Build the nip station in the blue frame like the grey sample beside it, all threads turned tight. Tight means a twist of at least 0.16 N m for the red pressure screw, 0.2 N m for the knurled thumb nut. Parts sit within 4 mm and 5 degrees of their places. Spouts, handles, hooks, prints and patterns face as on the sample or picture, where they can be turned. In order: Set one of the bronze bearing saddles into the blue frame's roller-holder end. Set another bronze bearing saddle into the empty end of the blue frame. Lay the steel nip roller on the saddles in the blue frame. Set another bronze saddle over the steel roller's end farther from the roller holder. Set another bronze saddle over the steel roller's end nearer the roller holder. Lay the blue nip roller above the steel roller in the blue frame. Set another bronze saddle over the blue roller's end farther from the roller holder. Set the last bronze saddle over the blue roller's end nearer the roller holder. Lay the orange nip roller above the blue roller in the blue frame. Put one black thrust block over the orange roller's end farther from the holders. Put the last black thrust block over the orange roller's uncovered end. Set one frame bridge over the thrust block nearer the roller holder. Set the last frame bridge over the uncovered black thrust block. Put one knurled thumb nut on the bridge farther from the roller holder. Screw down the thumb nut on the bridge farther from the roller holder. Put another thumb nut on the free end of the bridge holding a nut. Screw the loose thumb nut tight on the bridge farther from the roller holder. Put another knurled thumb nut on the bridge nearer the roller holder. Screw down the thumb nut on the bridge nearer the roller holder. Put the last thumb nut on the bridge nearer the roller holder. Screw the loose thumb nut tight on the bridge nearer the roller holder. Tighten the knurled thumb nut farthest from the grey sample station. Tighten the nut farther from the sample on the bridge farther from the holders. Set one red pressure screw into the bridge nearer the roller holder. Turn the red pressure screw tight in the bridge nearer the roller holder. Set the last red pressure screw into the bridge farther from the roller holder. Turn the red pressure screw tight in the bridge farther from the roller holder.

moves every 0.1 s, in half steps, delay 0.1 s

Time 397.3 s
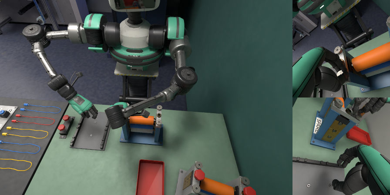C552 R428674358500600500587500451038t515520624i524573626m506574625r490540566l479538559e358611434 L477659340500600501509501400002t523457620i523445622m505436625r490457556l478458551e540619363

L490498499499510502500t496480490i499509497m500519492
L490498499499512502500e490484499
L490500499500516500500e484478500
L490500499500524500500e474478499
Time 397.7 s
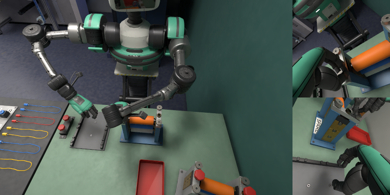C552 R428674358500600500587500451038t515520624i524573626m506574625r490540566l479538559e358611434 L477659340500600500500500400000t525455620i523445623m504437625r490457556l478458551e538617363

L490500499499530502500t494481491i498510496m501519492e476476500
L491500498499530502500e477476502
L491500498499530502500e473476501
L491500498500532500500e470472504
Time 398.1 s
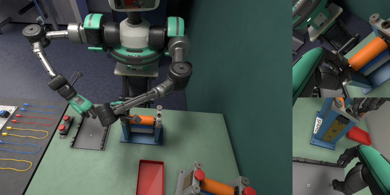C552 R428674358500600500587500451038t515520624i524573626m506574625r490540566l479538559e358611434 L477659340500600500479500402000t527453620i523444624m503439626r490457556l478458551e534612363

L493500496500532500500t492484492m502516492e476472506
L493500496499532502500t491490495i498509496e478470504
L493500496499532502500t491492496i498509497m502514493e475468505
L490500496499532502500t491494497i498508497e478472507
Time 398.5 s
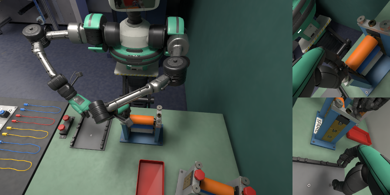C552 R428674358500600500587500451038t515520624i524573626m506574625r490540566l479538559e358611434 L477659340500600501456501410000t527448618i523444623m504440625r490457556l478458551e529606364

L490500496499532502500i498509497m501513494e479480506
L490500496499532502500t491495498i499509497e478480504
L488500495500524500500m500511495e482484506
Lt491497499i499509497
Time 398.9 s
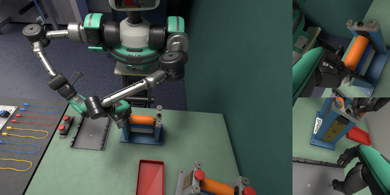C552 R428673358500600500587500451038t515520624i524573626m506574625r490540566l479538559e358610434 L477659341500600501437500423000t527447617i523443624m506442625r490457556l478458551e526601365

L491502495t490498500m500510496
L491502495499500502500t490500500i498509497
Lt490500501i499509497m500509496
Lt493502501m500509496
L491492495t492505503i500507498m500506497r500500501l500500501
